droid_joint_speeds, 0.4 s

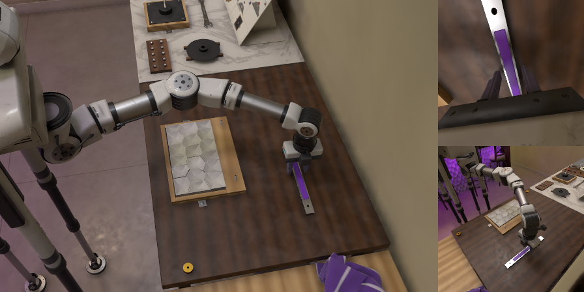R joints -13 95 103 51 78 83 -117, 903 -141 24, 0 0 -100, 98 -17 0, 42. Torso joints 635. Base. Camera 413 -822 1154, 20 59 -78, 95 -31 0

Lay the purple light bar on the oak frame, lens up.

[0.00, -0.02, 0.01, 0.00, 0.01, -0.02, 0.00, 0.98, 0.000, 0.000, 0.000, 0.000]
